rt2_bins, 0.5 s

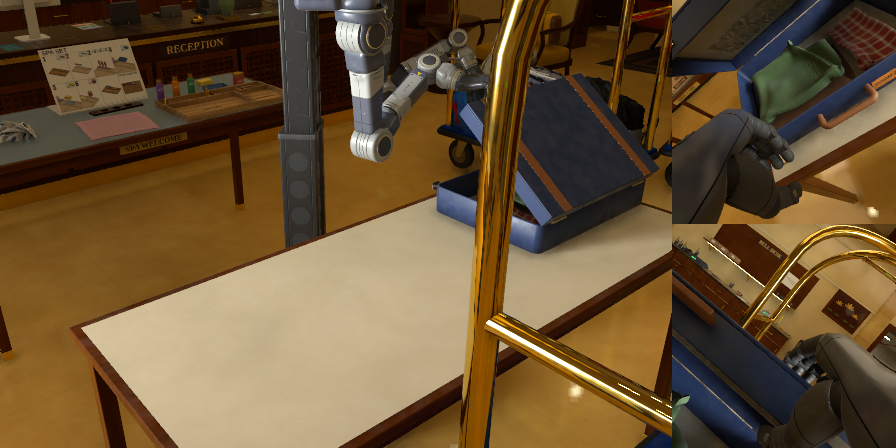R 459 -51 319, 57 -27 -78, 70 -33 63, 62, tips 16 8 124, 21 85 125, 4 85 125, -12 85 121, -28 87 109. L 422 309 211, 0 0 -100, -75 67 0, 22, tips 15 -28 125, 21 -65 126, 4 -65 126, -12 -66 122, -28 -68 109. Base. Camera 238 -1960 866, -12 89 -43, 99 12 -2

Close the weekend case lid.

0 111 144 97 120 112 137 96 127 128 128 128 128 128 128 128 128 128 128 128 128 128 128 128 128 128 128 128 128 196 128 128 128 128 128 128 128 128 128 128 128 128 128 128 128 128 128 128
